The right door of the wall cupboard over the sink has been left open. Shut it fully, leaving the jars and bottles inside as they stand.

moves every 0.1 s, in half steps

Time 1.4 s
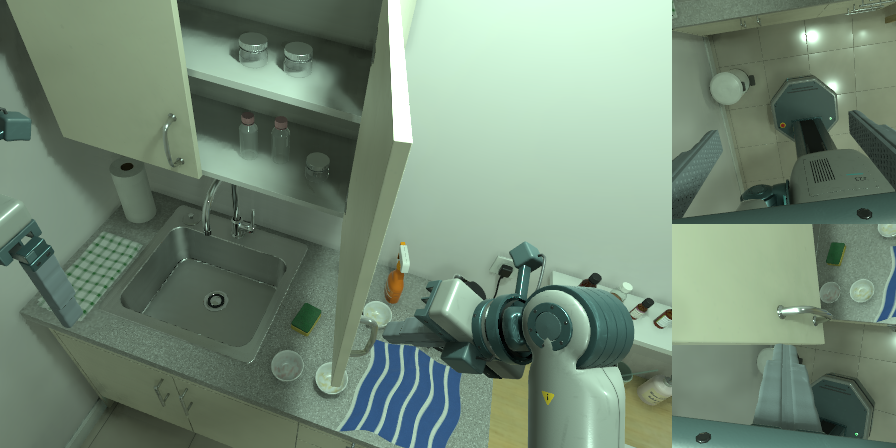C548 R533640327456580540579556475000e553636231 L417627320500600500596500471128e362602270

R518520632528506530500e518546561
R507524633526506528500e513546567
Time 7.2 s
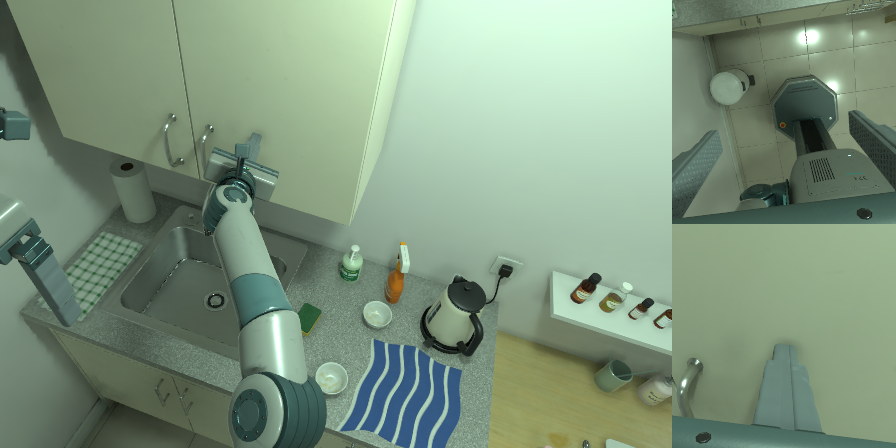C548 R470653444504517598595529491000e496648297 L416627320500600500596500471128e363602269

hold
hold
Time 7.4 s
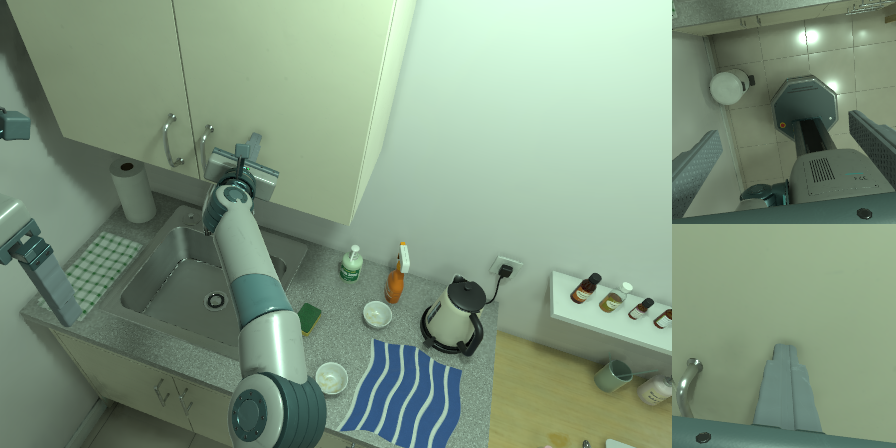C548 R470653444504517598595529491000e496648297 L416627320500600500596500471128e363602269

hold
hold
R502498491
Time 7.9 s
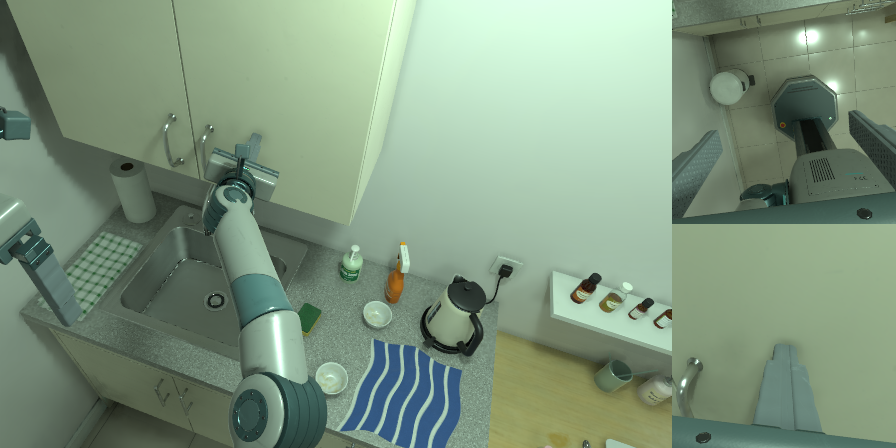C548 R470653444504517598595529491000e496648296 L416627320500600500596500471128e363602269

hold
R501498496
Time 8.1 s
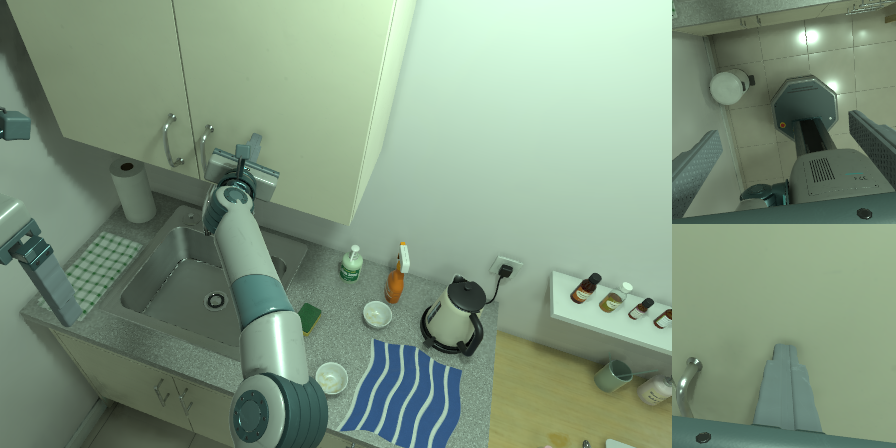C548 R470653443504517598595529491000e496648296 L416627320500600500596500471128e363602269

hold
hold
R504498463500500500540
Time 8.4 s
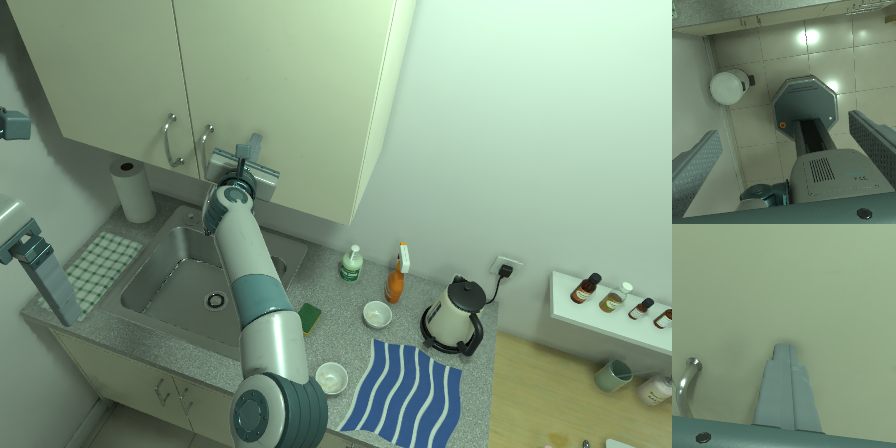C548 R470653443504517598595529491000e496648296 L416627320500600500596500471128e363602269

R510498426500500500540
R518496387500500500540
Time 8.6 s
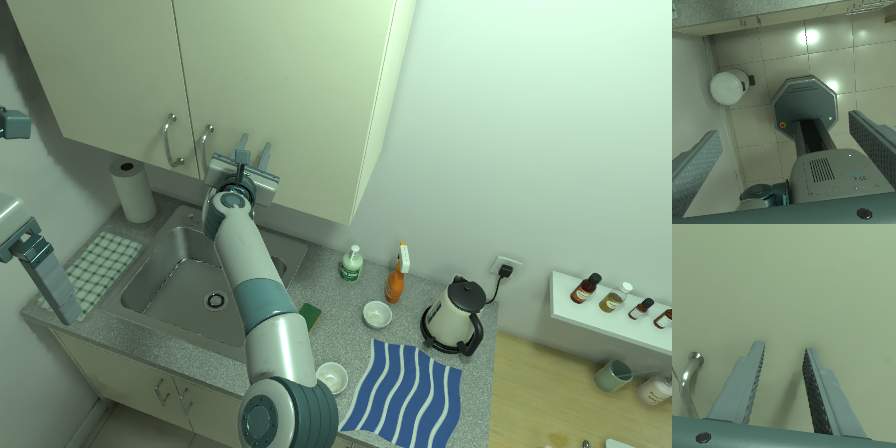C548 R471653438504517598595529491049e499645293 L416627321500600500596500471128e363602269

R521498364500498500540
R525498353500498500540
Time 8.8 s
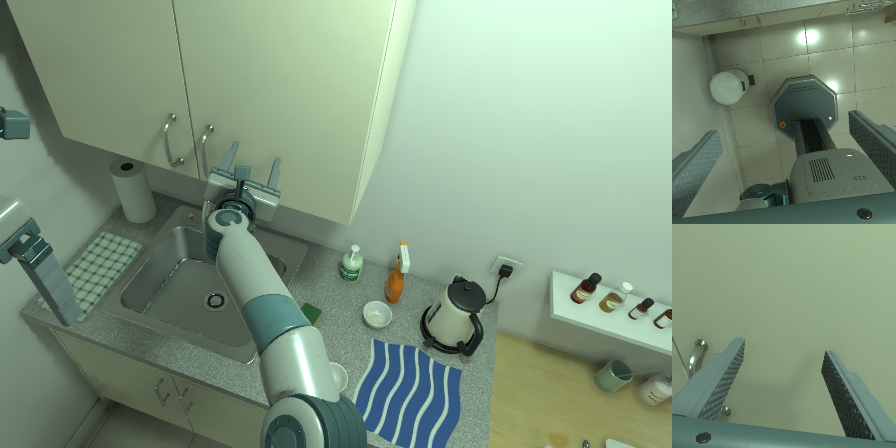C548 R472653427504517599595529491089e507640287 L416627320500600500596500471128e362602269

R525500353500500500540
R519500370497500500538
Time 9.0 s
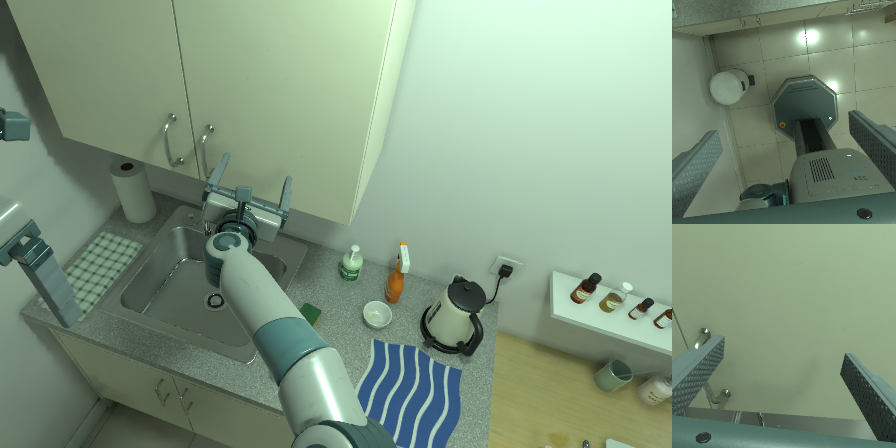C548 R474653416504516599595529491127e515636279 L417627320500600500596500471128e363602269

R513500393
R508500429
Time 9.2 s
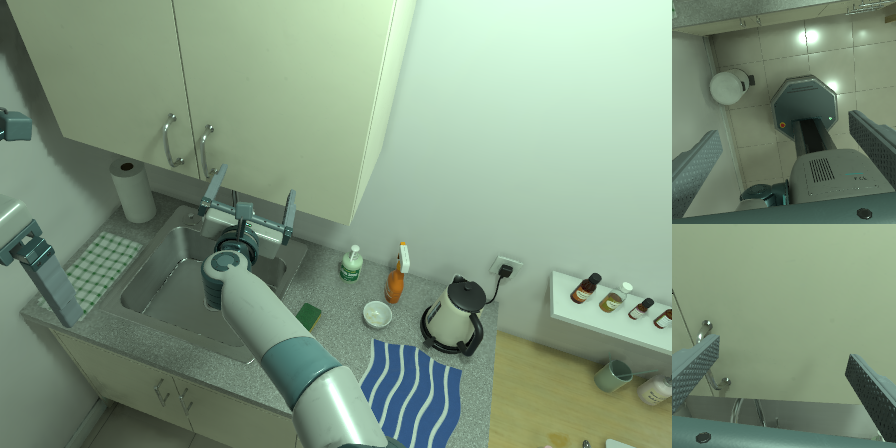C548 R476653408504517599595529491128e521633273 L417627320500600500596500471128e363602269

hold
R500500484500500500500
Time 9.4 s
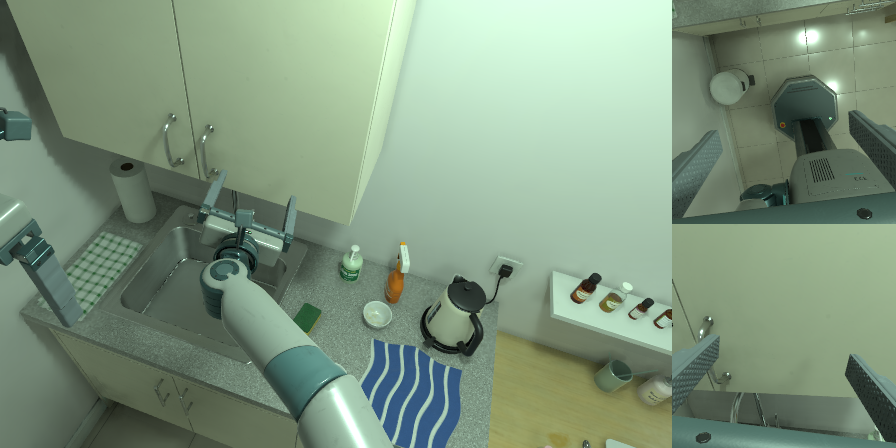C548 R476653405504517598595529491128e523632270 L417627320500600500596500471128e363602270

hold
hold
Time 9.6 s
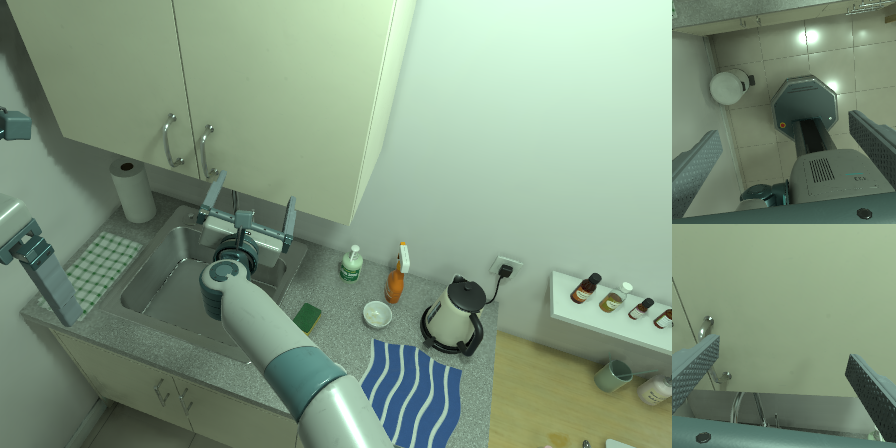C548 R476653405504517598595529491128e523632270 L417627320500600500596500471128e363602270

hold
hold
hold
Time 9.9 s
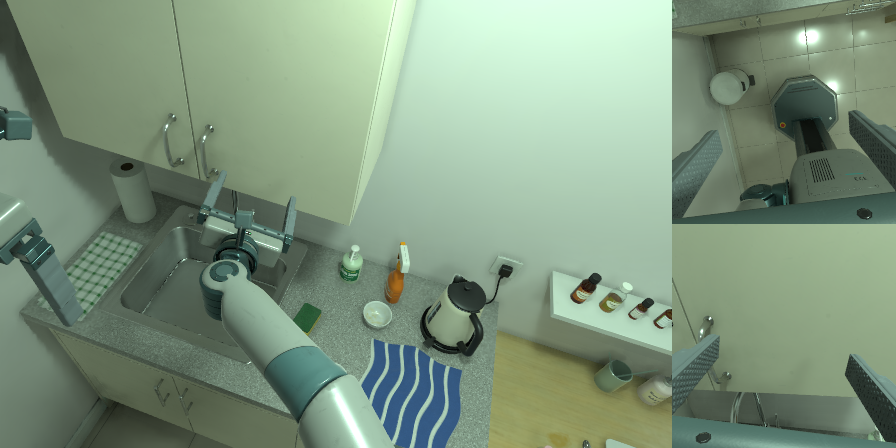C548 R476653405504517598595529491128e523632270 L417627320500600500596500471128e363602269

hold
hold
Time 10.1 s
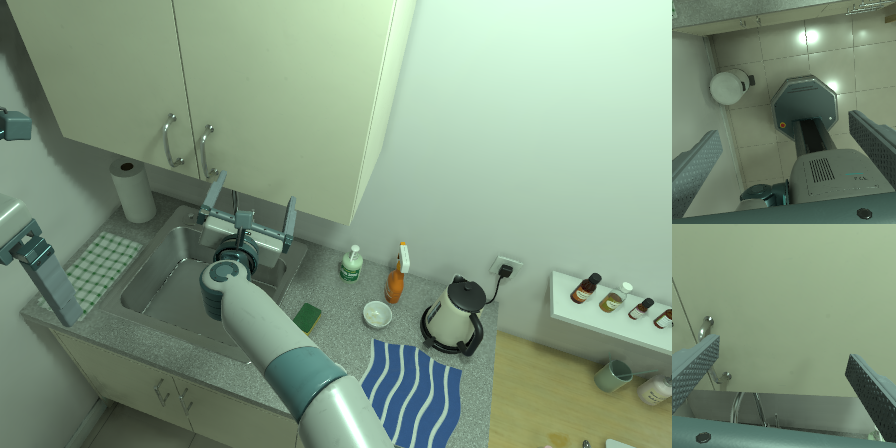C548 R476653405504517598595529491128e523632270 L417627320500600500596500471128e363602269

hold
hold
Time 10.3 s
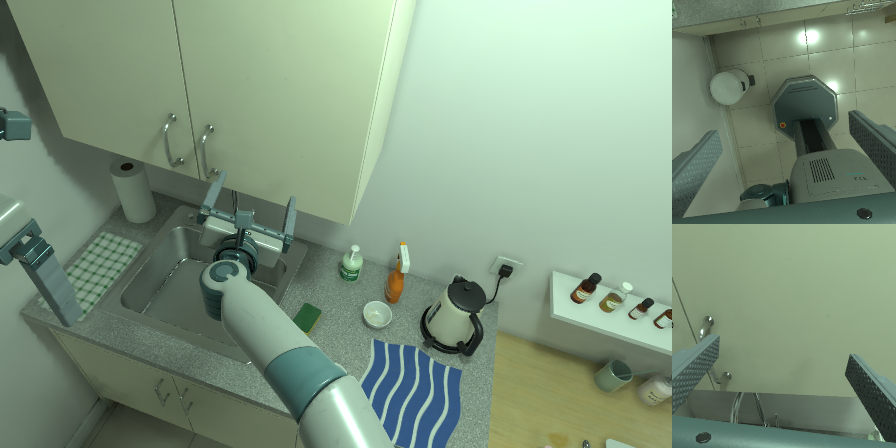C548 R476653405504517598595529491128e523632270 L417627320500600500596500471128e363602269

hold
hold
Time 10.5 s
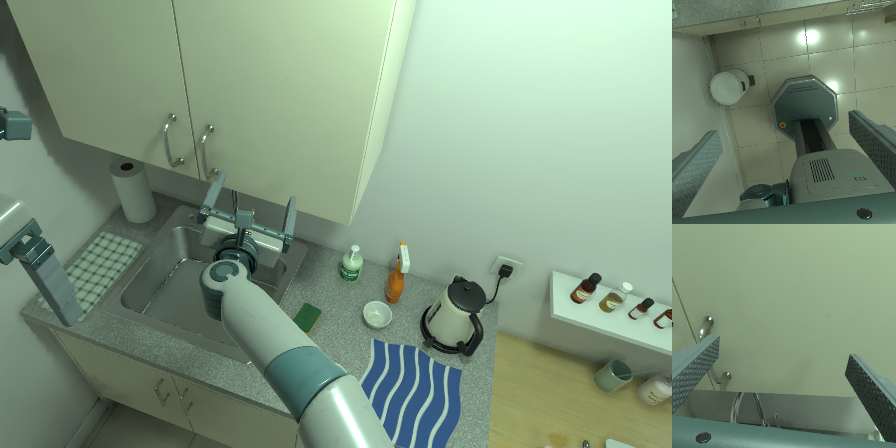C548 R476653405504517598595529491128e523632270 L417627320500600500596500471128e363602269

hold
hold
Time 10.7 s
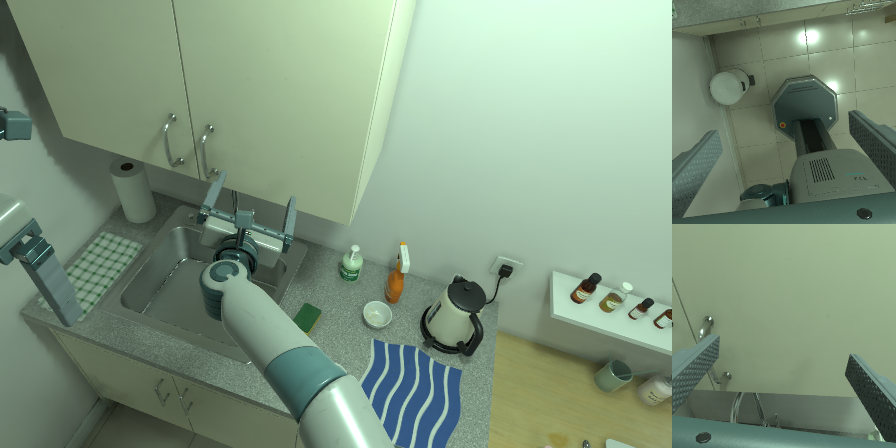C548 R476653405504517598595529491128e523632270 L417627320500600500596500471128e363602269

done
